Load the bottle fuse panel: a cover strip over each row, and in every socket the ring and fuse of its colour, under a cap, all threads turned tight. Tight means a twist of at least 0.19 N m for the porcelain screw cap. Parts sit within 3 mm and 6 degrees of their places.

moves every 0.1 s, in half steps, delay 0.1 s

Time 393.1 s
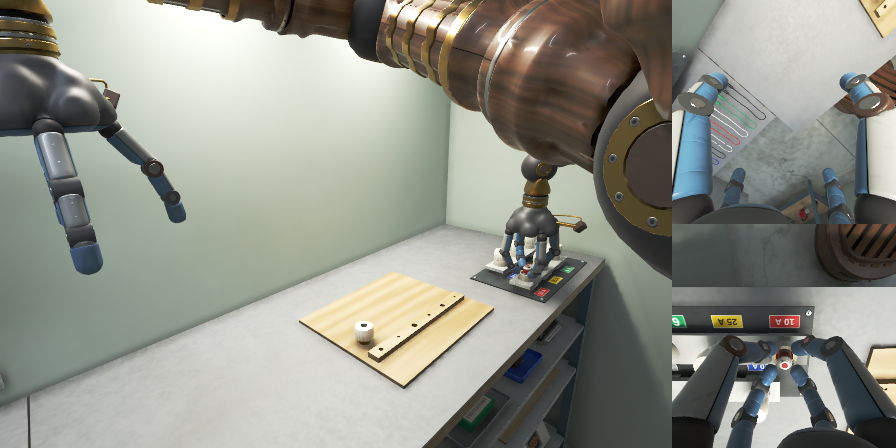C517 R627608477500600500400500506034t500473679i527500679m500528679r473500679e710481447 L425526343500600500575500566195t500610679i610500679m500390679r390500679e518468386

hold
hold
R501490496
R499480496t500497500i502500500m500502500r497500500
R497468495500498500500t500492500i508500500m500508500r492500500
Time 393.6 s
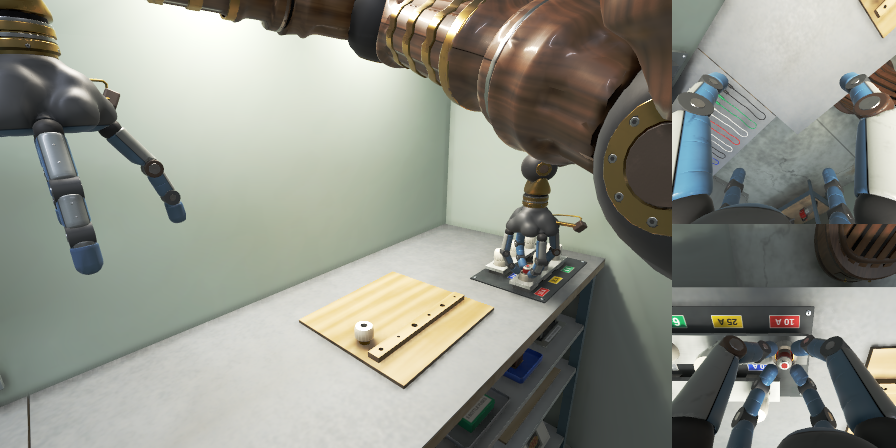C517 R627607477500600500400500506034t500473679i527500679m500527679r473500679e710480446 L425526343500600500575500566195t500610679i610500679m500390679r390500679e518468386

R491462494500496500500t500489500i510500500m500510500r489500500
R474470485500494500500t500492500
R454484475500490500500m500505500e469494525
R431494464500484500500i502500500e447502541
R413498457500480500500e433510552
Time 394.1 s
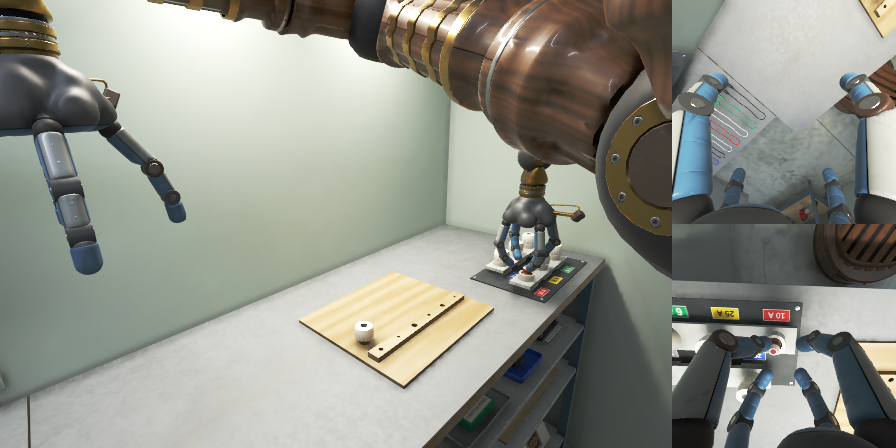C517 R620600473500600500400500499055t500462679i537500679m500537679r463500679e704477450 L426526343500600500575500566195t500610679i610500679m500390679r390500679e518468386

R400498448500478500500e420516558
R393498443500478500500e409520560
R389498442500478500500e399522560
R389498442500478502500e390522554
R389498442500478502500e387524548
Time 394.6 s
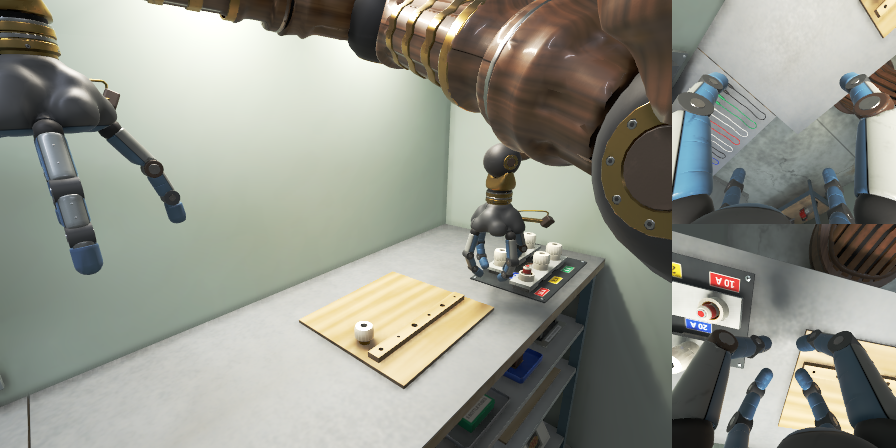C517 R591600459501600500402501478056t500462679i537500679m500538679r462500679e679481466 L425526343500600500575500566195t500610679i610500679m500390679r390500679e519468386

R389498442500478500500e382526542
R391498442500478500500e379524534
R391498442500478502500e379524526
R389498442500478502500e378528519
R389498442500478500500e375524513
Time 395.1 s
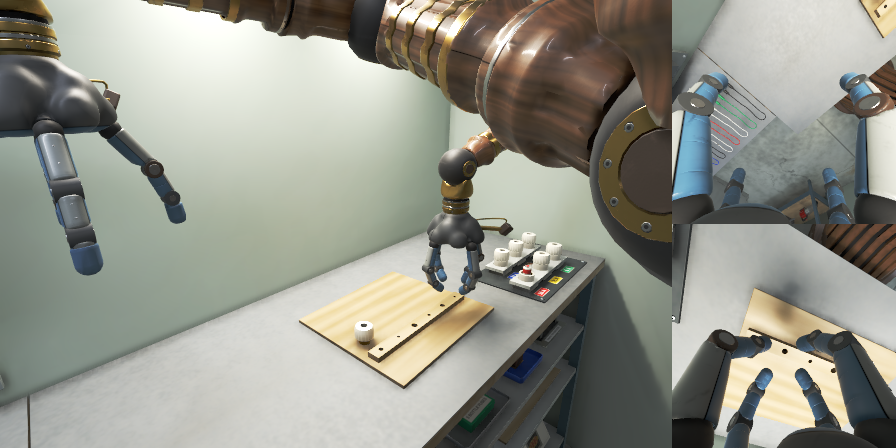C517 R560600444501600500409501458056t500462679i538500679m500538679r462500679e645487475 L425526343500600500575500566195t500610679i610500679m500390679r390500679e519467386

R391500442500478500500e375522503
R391500442500478502500e377520493
R392498445500478502500e383520486
R396496445500478502500e390524481
R408498450500478502500e406522480
